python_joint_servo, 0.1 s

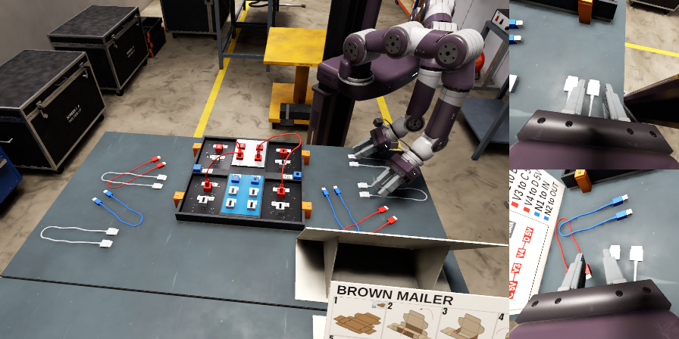R joints 5 63 4 110 -80 46 15, 371 -376 64, -17 -69 -70, -87 44 -22, 34. L joints -54 58 31 77 87 45 19, 186 -246 32, -49 -52 -70, -72 69 -1, 34. Torso joints 768. Base. Camera 680 -1145 837, -57 45 -69, 62 79 0
right.servo_j([0.092, 1.106, 0.068, 1.927, -1.390, 0.796, 0.267])
right.gripper.move(0.034)
left.servo_j([-0.938, 1.012, 0.541, 1.343, 1.513, 0.779, 0.326])
left.gripper.move(0.034)
torso.move(0.768)
base.move(0.000, 0.000, 0.000)

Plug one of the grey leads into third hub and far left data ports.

left.servo_j([-0.938, 1.030, 0.542, 1.327, 1.519, 0.779, 0.319])
base.move(0.000, 0.000, 0.001)
